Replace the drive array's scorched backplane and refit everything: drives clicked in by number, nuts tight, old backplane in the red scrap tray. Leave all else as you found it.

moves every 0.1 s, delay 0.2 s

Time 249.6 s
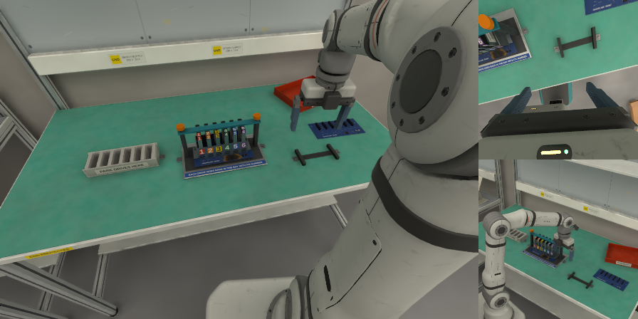C547 R551594367501600500600499505110e537515277

hold
R500498500
R500494500e500494500
R500489500e500488500
R500484500e500483500
R500480500e500481500
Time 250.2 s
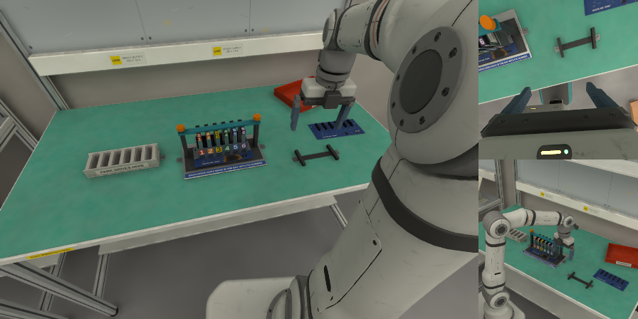C547 R551594367501600500600499505110e537515277

R500475500e500479499
R500474500e500479499
R500477500e500479499
R500479500e500479500
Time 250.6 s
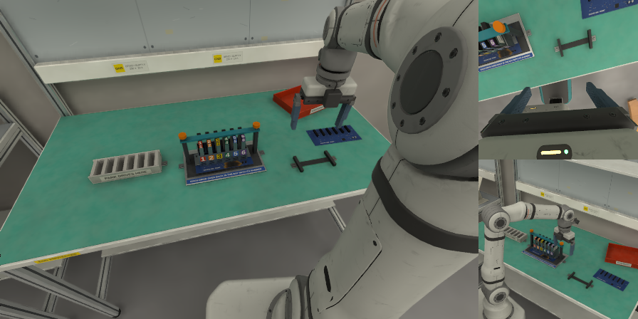C547 R551593367501600500600499505110e537516277

R500480500e500479500
R500479500e500479500
R500480500e500479500
R500480500e500479500
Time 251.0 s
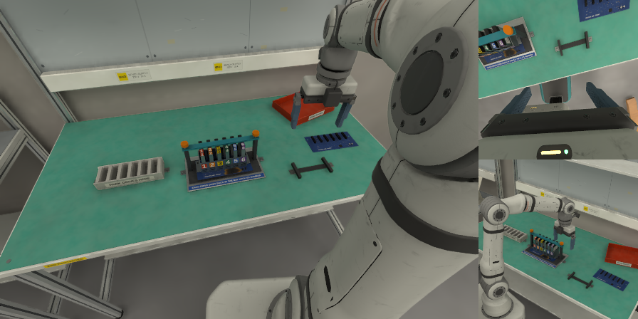C547 R551592367501600500600499505110e537516277

R500479500e500479500
R500479500e500479500
R500479500e500479500
R500480500e500479500
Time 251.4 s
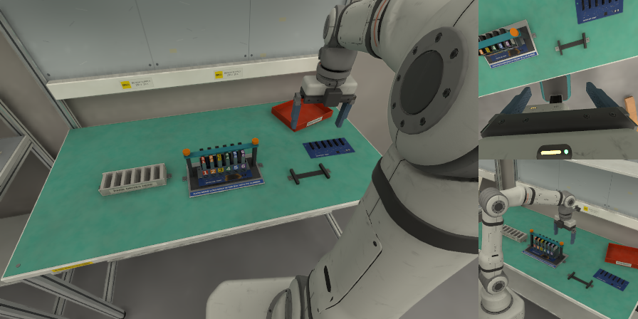C547 R551592367501600500600499505110e537515277

R500479500e500479500
R500479500e500479500
R500479500e500479500
R500480500e500479500
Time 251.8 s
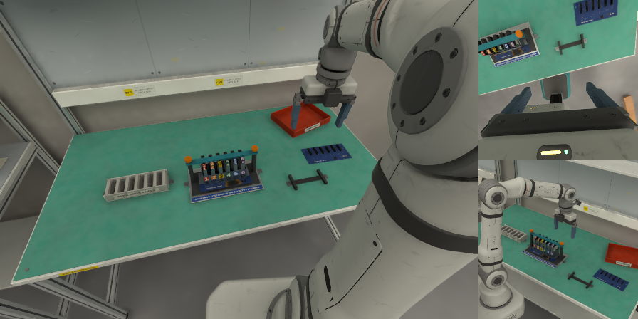C547 R551593367501600500600499505110e537516277

R500481500e500479500
R500484500e500479501
R500489499e500483501
R500494499
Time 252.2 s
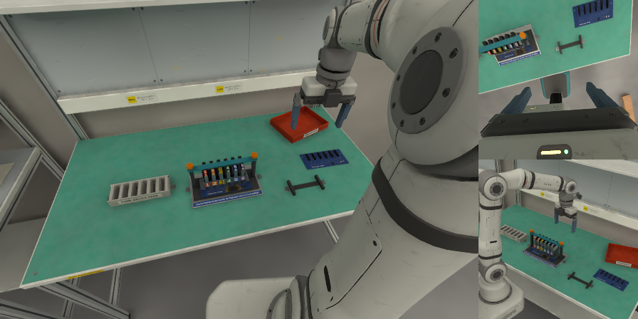C547 R551593367501600500600499505110e537516277

hold
hold
hold
hold
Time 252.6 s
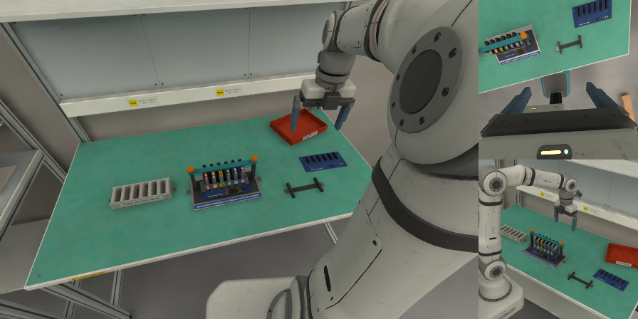C547 R551594367501600500600499505110e537514277

B501500500
B508500499
B519500499
R500501503 B529500498
B536500496
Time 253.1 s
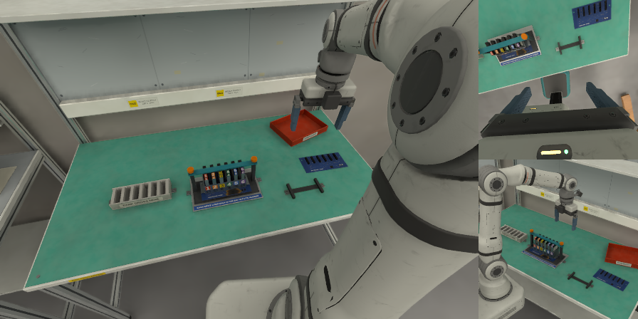C547 R551594367501600500600499505110e537515277

B539500495
B539500494
B534499493
B526499494
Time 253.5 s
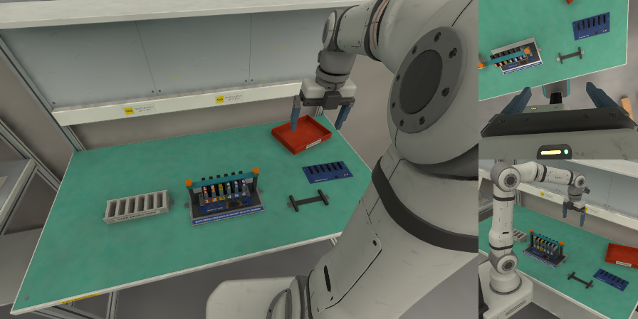C547 R551594367501600500600499505110e537515275

B515499497
hold
hold
hold
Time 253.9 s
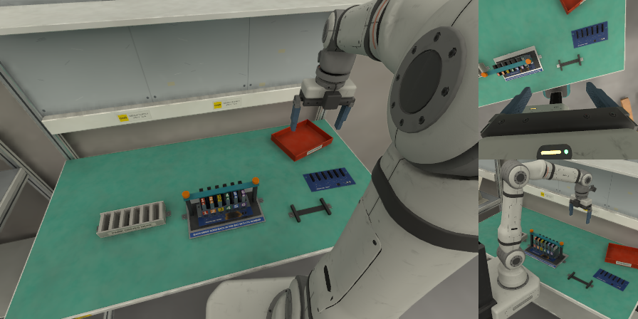C547 R551594367501600500600499505110e537515276

hold
hold
hold
R492505499500506500460 B500500500
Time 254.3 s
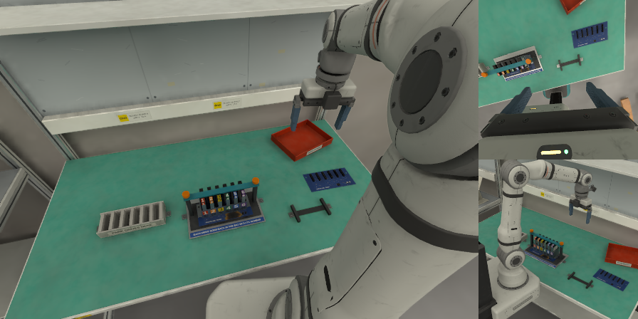C547 R551594367501600500600499505110e537515277

R482511498500512500460
R470518497500519500460
R461523496500526500500
R456526496500530500460
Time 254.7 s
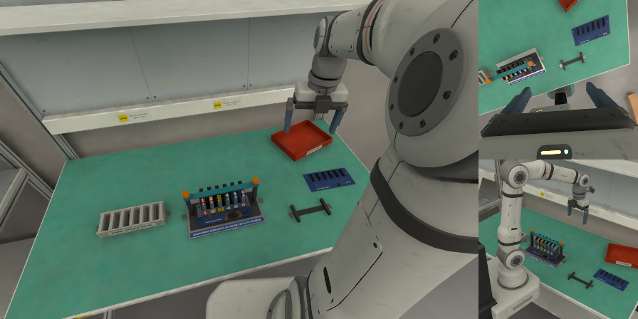C547 R546598366501600500600499493106e536515277

R455527496500530500460
R455527495500530500460
R455526495501531501461
R455527496501531501500
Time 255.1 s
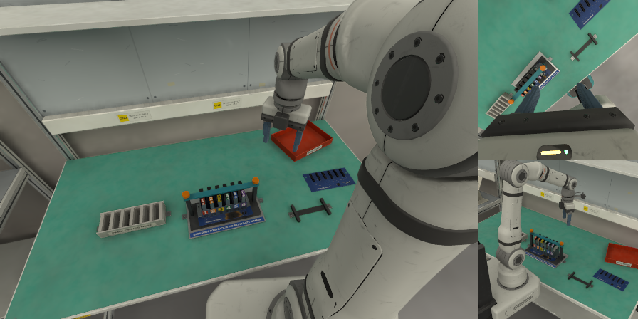C547 R526609365502600500587498451070e534515278

R455527496500531501500
R454527496500531500500
R454527496500531500500
R455527495501531501500
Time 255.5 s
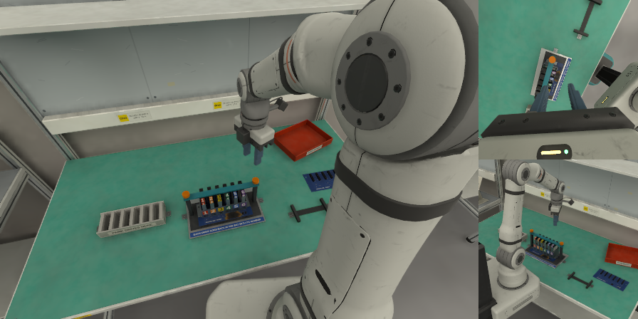C547 R507621363501600500556499417035e530516284

R455527495501531501500
R455527496500531501500
R454527496500530500500
R455527496500530500500
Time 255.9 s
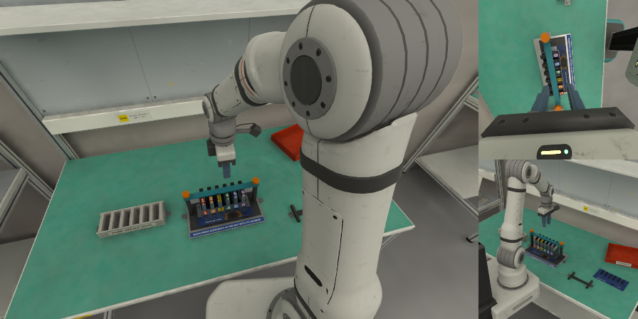C547 R487633361501600500513500401035e522518292

R455526496501531501500
R456526496501531501500
R458525496500529501500
R466520497500522500500
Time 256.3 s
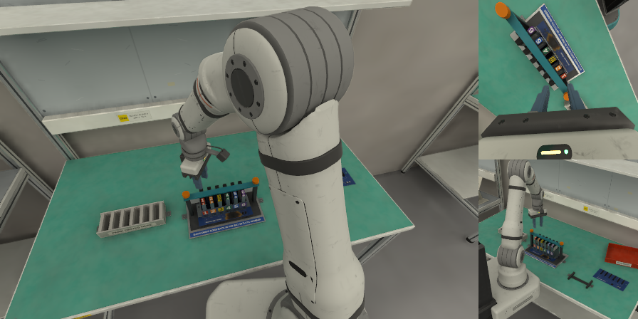C547 R467645359501600500467501405035e510524301

R477513498500515500500
R489506498501508501500
R497501499501503501500
hold
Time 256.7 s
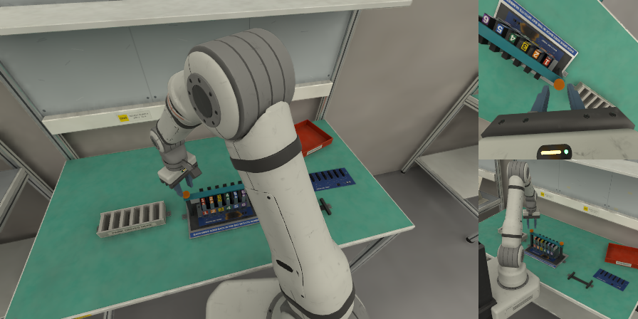C547 R454652358502600500441501419035e499530306

hold
R501508501500498500500
R501516501500497500500
R501519500
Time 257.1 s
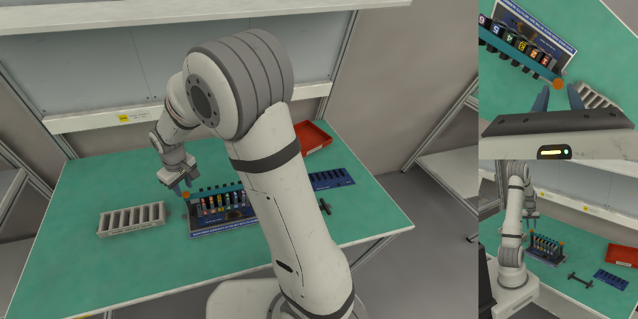C547 R454653358501600501440501420035e499530306

R501516500500500500465
R501509500500500500500
R500503500
hold
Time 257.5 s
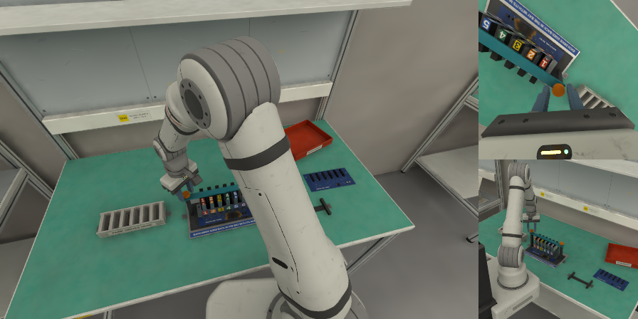C547 R454660358501600500442501418029e496533309

R500500501500496500500
R500500501500477500500
R500500501500456500500
R500500501499446500500
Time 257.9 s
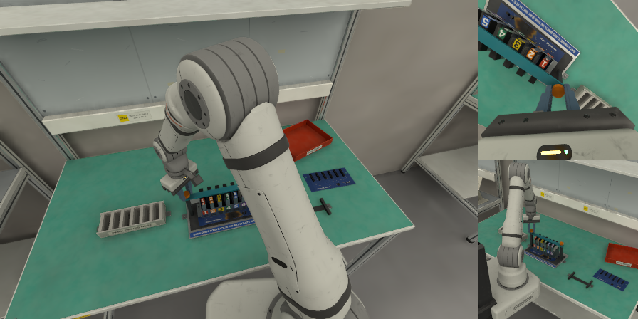C547 R454660358501600500447501415023e496533310

R500500501499444500500
R500500501499444500500
R500500501499444500500
R500500500499444499500
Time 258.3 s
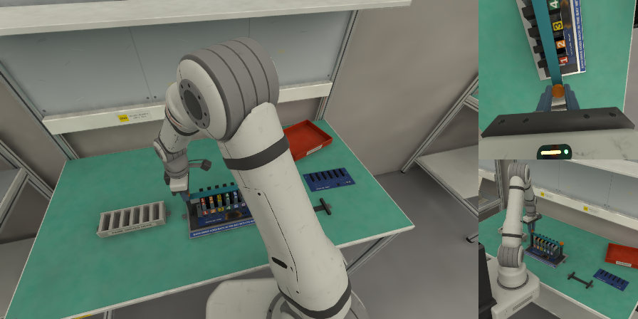C547 R454660358501600501524501403023e496533310

R500500500499444499500
R500500500499444499500
R500500500499444499500
R500500500499444499500
